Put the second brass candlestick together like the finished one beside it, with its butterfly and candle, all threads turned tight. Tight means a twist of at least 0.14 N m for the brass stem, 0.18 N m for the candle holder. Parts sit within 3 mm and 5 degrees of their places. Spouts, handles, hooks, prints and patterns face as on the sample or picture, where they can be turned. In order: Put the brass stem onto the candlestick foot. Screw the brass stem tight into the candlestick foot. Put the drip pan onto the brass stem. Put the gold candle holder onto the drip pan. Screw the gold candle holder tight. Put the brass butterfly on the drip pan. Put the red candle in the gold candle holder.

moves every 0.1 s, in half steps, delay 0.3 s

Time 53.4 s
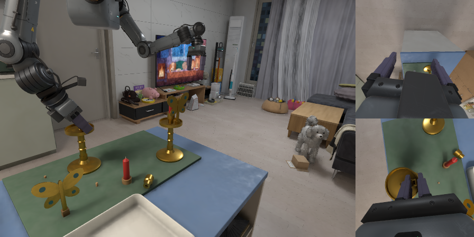C520 R426570409536584541574500433019e411438402 L526532549498598483565488425094e450508589

hold
hold
hold
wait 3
R498498502
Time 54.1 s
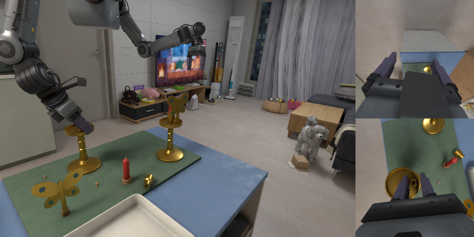C520 R426570409536584541574500433038e411438402 L526532549498598483565488425094e450508589

R500494502
R500486500
R508476501501508504500
R518472503502518511500
R538476506503534521500
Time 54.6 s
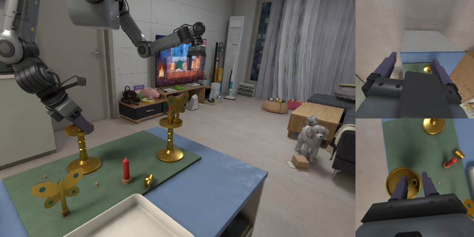C520 R426569409536584541574500433039e411437402 L526532549498598483565488425094e450508589

R558484507505554531500
R572496503504570537500
R581506499502578539500
R584516493500584536500
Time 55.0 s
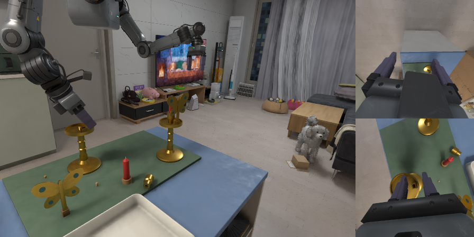C520 R430564410535586536563507423039e414430403 L526532549498598483565488425094e450508589

R581524485499586532500
R578530478496588528500
R575536474494590525500
R570544471491590521500
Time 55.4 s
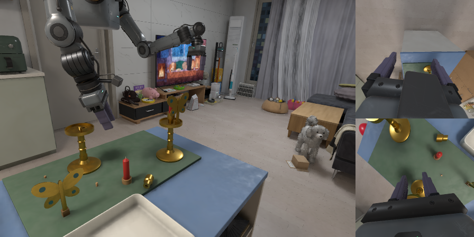C520 R450566409525595518498520402039e414427404 L526532549498598483565488425094e450508589

R564552468487590516500
R556558464486592512500
R550562464484592510500
R542566464483586505500
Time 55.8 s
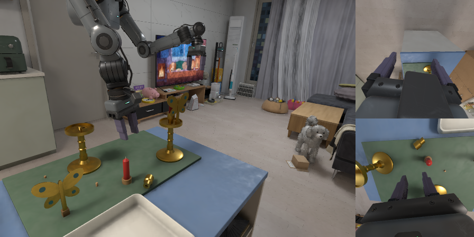C520 R466574403514599500433509426039e413447402 L526532549498598483565488425094e450508589

R534570467480580501500
R523564473482564499500
R513550484488542500500
R504532488492522499500
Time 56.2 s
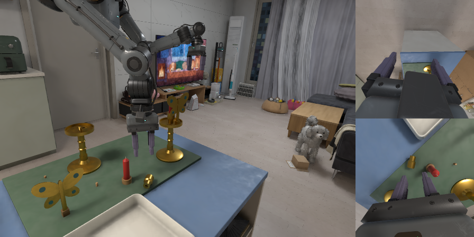C520 R477588395503598482401500484039e419475410 L526532549498598483565488425094e450508589

R501516496496508499500
R498506498
hold
hold
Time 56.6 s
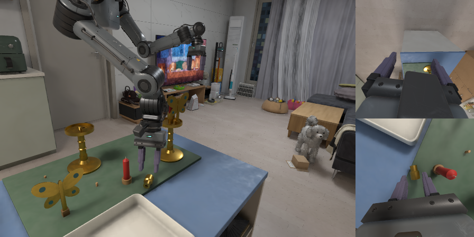C520 R480597391497597475401500513039e423484415 L526532549498598483565488425094e450508589

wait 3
R500502500500500500511
R500504500
R500512502
R500522502500498500500
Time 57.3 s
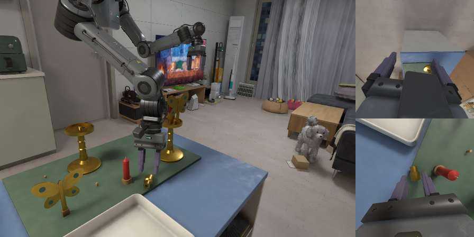C520 R480598391497597474401500513039e423485415 L526532549498598483565488425094e450508589

R502530502
R502532502
R500528500
R500522500
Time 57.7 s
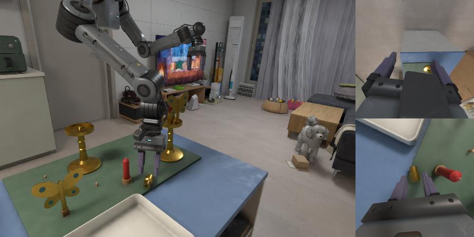C520 R480601391497597474401500512050e425487417 L526532549498598483565488425094e450508589

R500514500
hold
R500502500
R500500498
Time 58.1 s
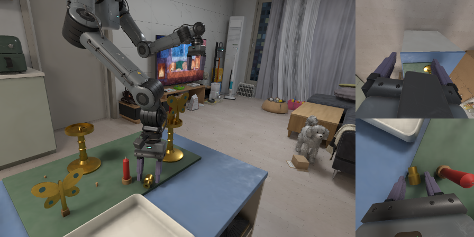C520 R480607392497597474401500512050e426491420 L526532549498598483565488425094e450508589

R500500500500498500500
hold
hold
hold
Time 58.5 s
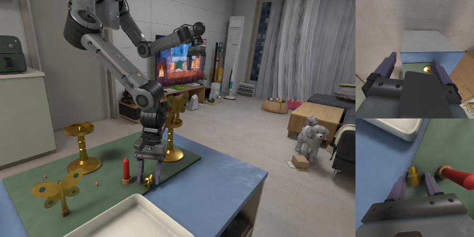C520 R480607392497597474401500512050e426491420 L526532549498598483565488425094e450508589

R500500500500500500460
R500500500500500500460
R500500500500500500460
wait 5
R500500500500500500465
hold
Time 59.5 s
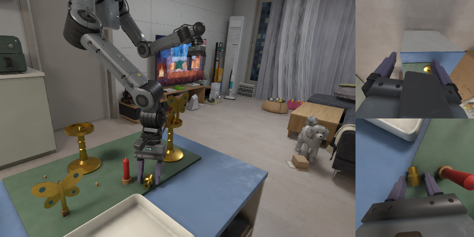C520 R480607392497597474401500511035e426491420 L526532549498598483565488425094e450508589

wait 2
R500496500
R500488500
R498478500502500498500
R495464505508500499500
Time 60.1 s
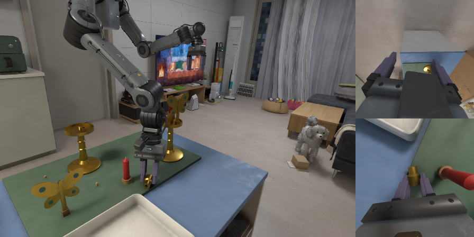C520 R480607392497597474401500511029e426491420 L526532549498598483565488425094e450508589

R490446513516500499500
R482428525531500497500
R468416533545500495500
R457408540554500494500
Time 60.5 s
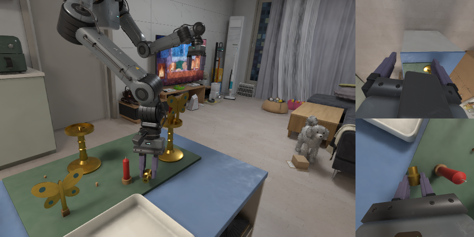C520 R479599393498598481401500511029e422484415 L526532549498598483565488425094e450508589

R448408544556500495500
R440410545558502493500
R436416544558500493500
R426422545558498493500e523378496 Le500500502
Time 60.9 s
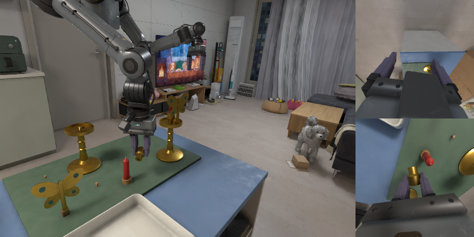C520 R472583401502599512401501511029e415470407 L526532549498598483565488425094e450508589

R416428543558500493500
R405434535558500495500
R403446527556500495500
R420466518545500495500
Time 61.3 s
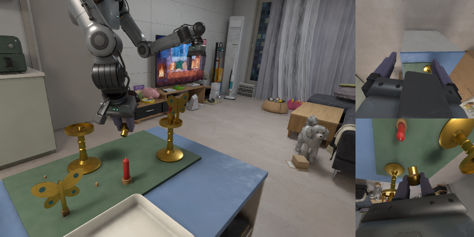C520 R454563412507582556401501512029e415438403 L526532549498598483565488425094e450508589

R438482508535500495500
R448490506529500497500
R451492504525500496500
R467496507521498497500
